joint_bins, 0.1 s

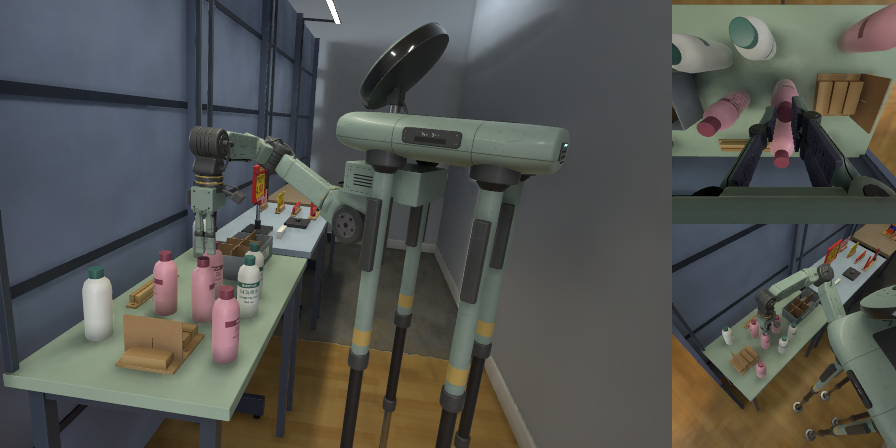R joints 7 112 -73 115 -62 96 -94, 449 333 197, 0 -1 -100, -45 89 -1, 19. Torso joints 609. Base. Camera -289 957 517, 51 -83 -25, -84 -54 9

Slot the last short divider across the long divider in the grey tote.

111 123 127 119 122 133 135 40 128 128 128 128
